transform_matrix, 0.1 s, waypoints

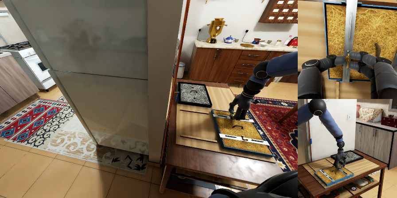R 517 -715 62, 0 1 -100, -91 41 0, 5, tips 0 -15 158, 15 13 159, -15 13 160. Base. Camera 137 -27 655, 75 -16 -64, -22 -98 -1
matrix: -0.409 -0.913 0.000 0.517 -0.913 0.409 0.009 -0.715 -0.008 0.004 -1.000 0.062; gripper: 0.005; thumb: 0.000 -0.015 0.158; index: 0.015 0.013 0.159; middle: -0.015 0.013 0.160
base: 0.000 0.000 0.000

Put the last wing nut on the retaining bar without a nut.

matrix: -0.409 -0.913 0.000 0.511 -0.913 0.409 0.009 -0.727 -0.009 0.004 -1.000 0.053; gripper: 0.000; thumb: 0.000 -0.012 0.156; index: 0.015 0.011 0.158; middle: -0.015 0.011 0.158
